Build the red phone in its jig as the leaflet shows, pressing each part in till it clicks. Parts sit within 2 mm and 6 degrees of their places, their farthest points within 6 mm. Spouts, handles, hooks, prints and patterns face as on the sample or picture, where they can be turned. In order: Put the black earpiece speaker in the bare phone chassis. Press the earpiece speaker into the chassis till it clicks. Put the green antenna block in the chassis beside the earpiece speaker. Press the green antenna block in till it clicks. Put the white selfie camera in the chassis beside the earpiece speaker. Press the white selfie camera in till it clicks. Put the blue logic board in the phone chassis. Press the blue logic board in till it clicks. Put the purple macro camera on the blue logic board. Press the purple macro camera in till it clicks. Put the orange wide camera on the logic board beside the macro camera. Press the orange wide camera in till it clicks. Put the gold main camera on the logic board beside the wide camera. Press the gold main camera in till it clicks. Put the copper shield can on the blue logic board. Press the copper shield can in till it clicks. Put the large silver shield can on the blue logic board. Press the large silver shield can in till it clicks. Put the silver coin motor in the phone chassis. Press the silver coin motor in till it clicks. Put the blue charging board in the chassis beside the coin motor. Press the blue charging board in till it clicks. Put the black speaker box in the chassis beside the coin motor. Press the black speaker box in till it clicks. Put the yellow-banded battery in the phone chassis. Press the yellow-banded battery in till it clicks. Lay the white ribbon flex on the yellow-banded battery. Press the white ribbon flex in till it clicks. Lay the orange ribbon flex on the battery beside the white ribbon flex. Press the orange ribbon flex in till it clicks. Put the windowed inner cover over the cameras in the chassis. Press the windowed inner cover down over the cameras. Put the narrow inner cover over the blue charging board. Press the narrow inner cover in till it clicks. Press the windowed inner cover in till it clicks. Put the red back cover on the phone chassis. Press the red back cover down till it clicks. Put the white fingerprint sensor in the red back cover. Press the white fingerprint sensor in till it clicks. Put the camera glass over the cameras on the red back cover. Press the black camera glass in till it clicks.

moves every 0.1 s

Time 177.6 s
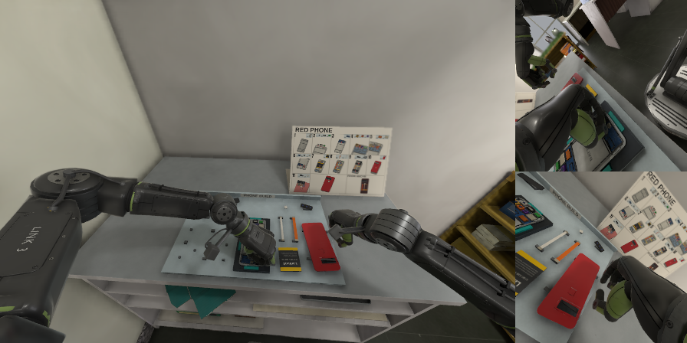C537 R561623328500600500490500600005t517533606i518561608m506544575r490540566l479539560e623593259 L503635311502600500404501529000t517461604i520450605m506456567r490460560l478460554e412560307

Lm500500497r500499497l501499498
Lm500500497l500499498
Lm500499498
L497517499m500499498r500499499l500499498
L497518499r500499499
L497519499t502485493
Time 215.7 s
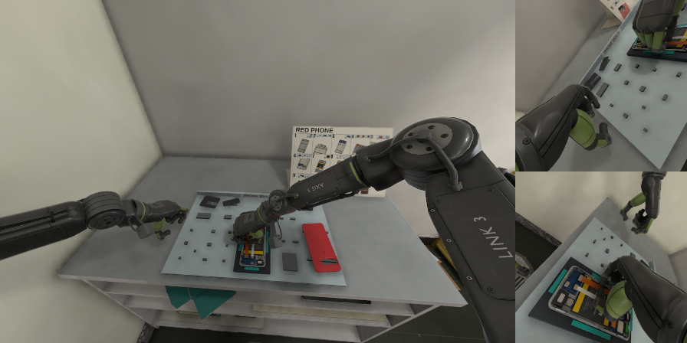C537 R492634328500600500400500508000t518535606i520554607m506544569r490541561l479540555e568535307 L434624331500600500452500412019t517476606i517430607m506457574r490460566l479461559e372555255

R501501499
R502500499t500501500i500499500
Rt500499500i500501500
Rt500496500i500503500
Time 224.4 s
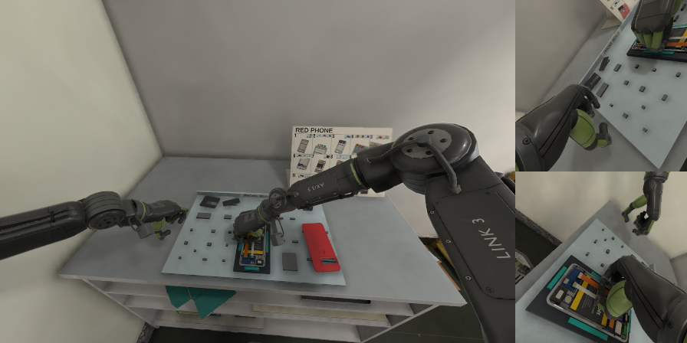C537 R492634329500600501400500503000t517540605i520550606m507544568r490541560l479540555e569538308 L434624331500600500452500412019t517476606i517430607m506457574r490460566l479461559e372555256

R502514498i503487492r499500497
R502514498m500500497r500501497l500501498
Rm500501498l500501498
hold
hold
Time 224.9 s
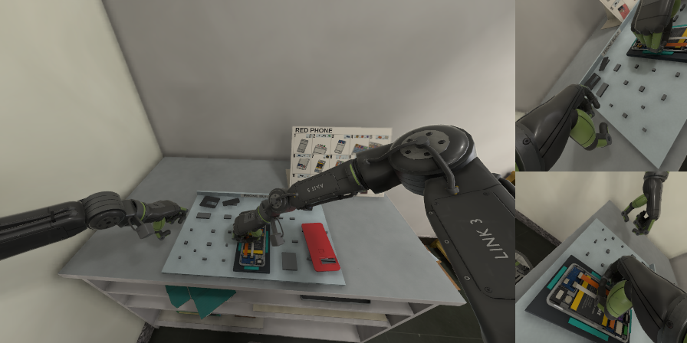C537 R492635329499600501400499503000t518539604i520550605m507545563r490542557l478542551e569538309 L433624331500600500452500412019t517476606i517430607m506457574r490460566l479461559e372555256

R503507498m500500499 L501499501499495500500t500498500i500502500
R503501498 L501498502499490500500t501493498i501506498m500500498r500500498l500500498
R502500498r499501499e505505500 L501497501500493501500t500497499i500503499m500500499r500500499l500501500
Re510512501 Lt501492497i501508497m500500497r500499498l500500498
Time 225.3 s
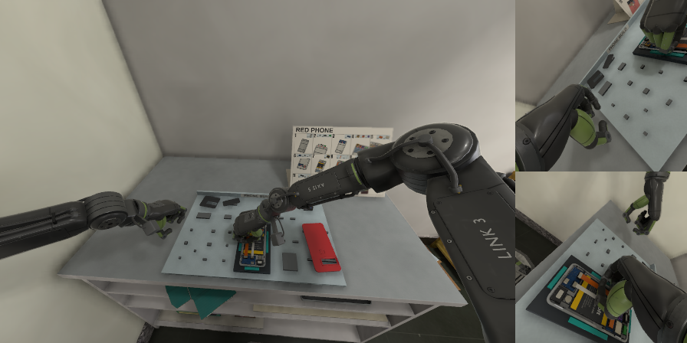C537 R492634328500600500400500503000t517540605i519550607m507545563r490543556l478542551e570538308 L434623331500600500460499408012t517472605i518434606m506457573r490460565l479461558e372555256

Re512516501 Lt500502501i500498501m500500501r500500501l500500501
Re512518501 L501499499500500500500
R501501499e514520500 Li499495502
Re514524500 L501499499
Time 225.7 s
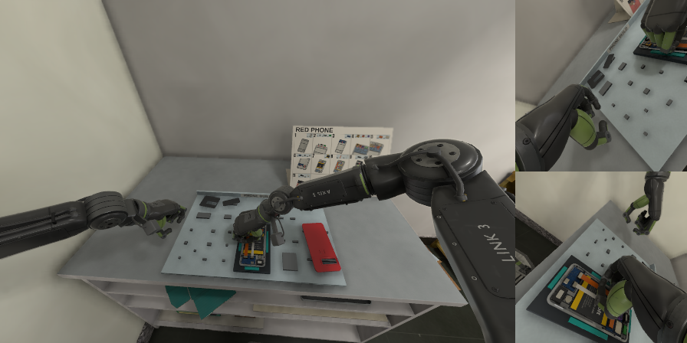C537 R492634328500600500400500503000t517540606i519550607m507545563r489543556l478542551e576545308 L433623331499600500460499408014t517473606i517432607m506457574r490460566l478461559e372554256

R501500499e514526499
Re514530498
Re514534496 Le500500500
Re512537495
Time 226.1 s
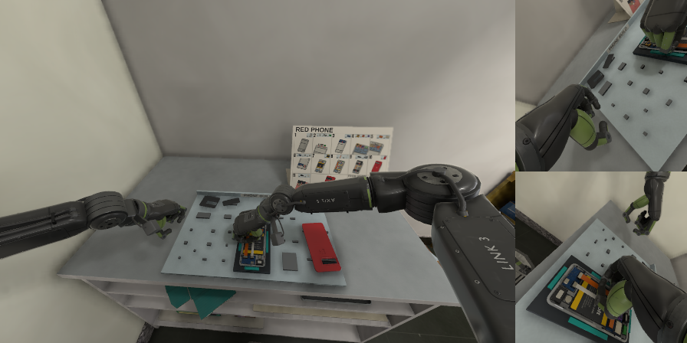C537 R492634328500600500400500503000t517540606i519550607m507545563r489543556l478542551e582557307 L434623331499600500460499408015t517474606i517432607m506457574r490460566l478461559e372554256

Re509538494
R501500500e506537493
Re505538491
Rt502513492i502488492m500501499r500501499l500500499e502538490
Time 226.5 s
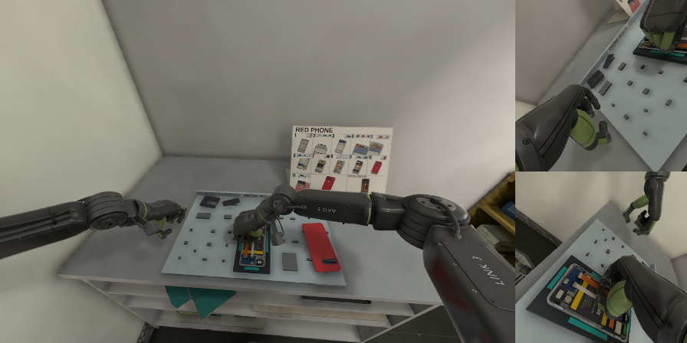C537 R492634328500600500400500502000t517540606i519550607m507545563r489543556l478542551e585573304 L434623331499600500460499408015t517474606i517432607m506457574r490460566l478461559e372554256

Rt502508495i502493495m500501497r500501498l500501498e499538489
R501499500t501503498i501498498r500501498e496538488
Rt500500499i501500500m499500500r500500499l501500500e493537487
Rm500499504r500499503l501499502e490536486
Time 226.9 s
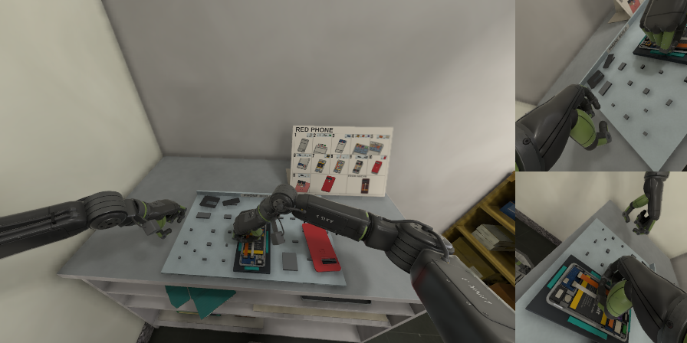C537 R492634328500600500400500502000t517540606i520551607m507546560r490544554l478543549e584589299 L433623331499600500460499408015t517474606i517432607m506457574r490460566l478461559e372554256

Rm500498506r500498504l501498504e486535485
R500499499r500498504l501498504e483534484
R501499500501501500500m500499503r500499503e480533483
Ri499499499m500500502e477531482
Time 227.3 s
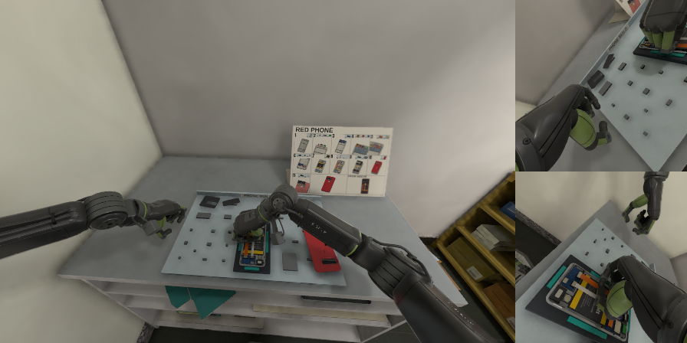C537 R492634328500600500400500503000t517539606i520551607m507544566r490542559l478540554e577604292 L434623331499600500460499408015t517474606i517432607m506457574r490460566l478461559e372554256

Rr500500501l500500501e474529482
R501499499500500500500i500500499m500500502r500500501e476522486 L501499500500497500500
R501497499t500497500i499505500m500500502r500500502l500500502e486511493 L502498503500490500500
R501494499t500491501i498512501m499500505l501499504 L504497507500485500500
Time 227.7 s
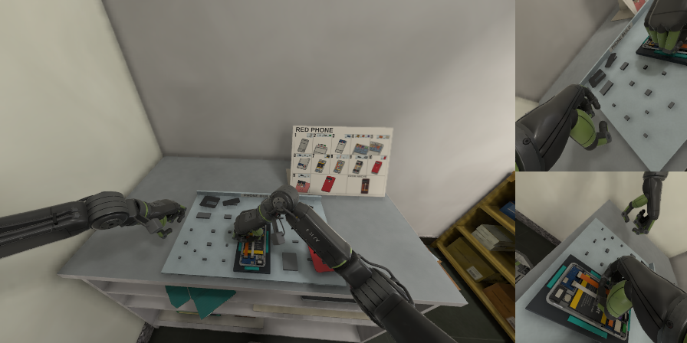C537 R493634328500600500400500503000t517539605i520552607m507544568r490542560l478540555e569614286 L434623332500600499467499406015t517474606i517432607m506457574r490460566l478461559e373554257

R501492499t500489501i498513501m499500506r500500502 L505498510500482500500
R502490499500502500500m500500502r500500502l501499503 L505499512500482500500
R505487499500506500500m500500502r500500502l500500502 L505499514500482500500
R512486499500511500500t501499500i500502500r500500502 L505500515499482501500
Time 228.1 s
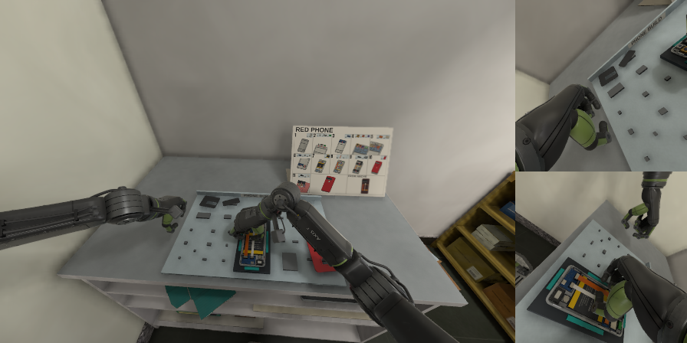C537 R493630328500600500400500507011t517528606i518565608m506544572r490542563l479539559e569613286 L435623337500600499493499400015t517474606i517432607m506457574r490460566l478461559e376553266

R522487498500514500500 L506501514499482501500
R531488497500516501500t500501500i499500500m500500501r500499501 L506501514500482500500
R539489498500517500500i500499500r500499501 L506501514500482500500e517496526
R544490498500517500500 L506501515500482500500e519495527
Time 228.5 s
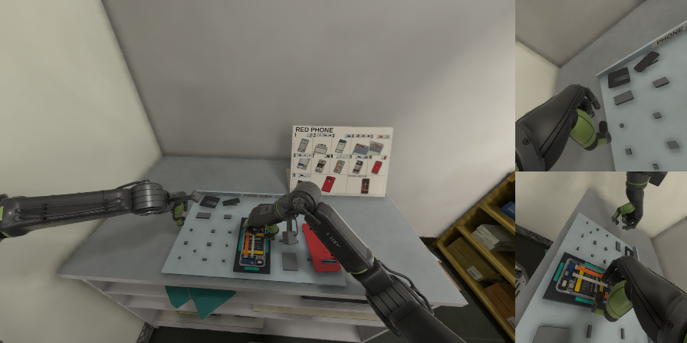C537 R506625328500600500405500530011t517529606i517566608m506544574r490541565l478539559e578614282 L437624344500600498520498402015t517474606i517432607m506457574r490460566l478461559e382551278

R546492497500517500500r500499501e524506479 L506501515500483500500
R546494497500517500500e522506477 L505502514500483500500
R546496497500517500500 L505503514500482500500
R546496497500517500500e519505478 L506503514500482500500
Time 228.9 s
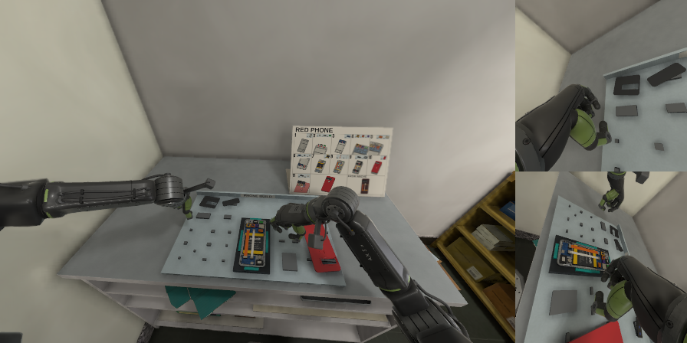C537 R525622328500600501416499554010t517529606i518565608m506544574r490540566l478539559e590617272 L439625351501600498545498411015t517474606i517432607m506457574r490460566l478461559e389551288

R546497497500517500500e508510477 L506503514499482500500
R546497498500517500500t499490502i498509500e501512477 L505502514499482500500
R546498498499517500500t497482508i497520510e499510479 L505502514500483500500
R544499497499517499500t498478514i497529517e498510481 L505504514500483500500
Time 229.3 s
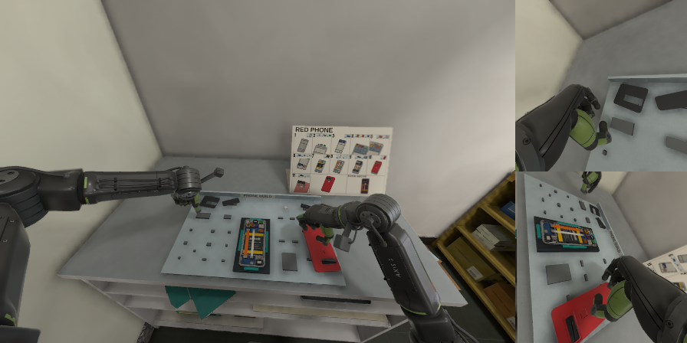C537 R545621327499600500432499573023t516521609i516574611m506544574r490540566l478539559e592621262 L441627357502600497567497426015t517474606i517432607m506457574r490460566l478461559e398552297

R540500497500517499500t500475515i499525515e494510484 L505504514500482500500
R533501498500516500500t503482510e489511487 L505504514500482500500
R525502498500515500500t501491504i501503501e486510492 L505504514500483500500
R517502498500512499500t498497501e485509495 L505504513500483500500
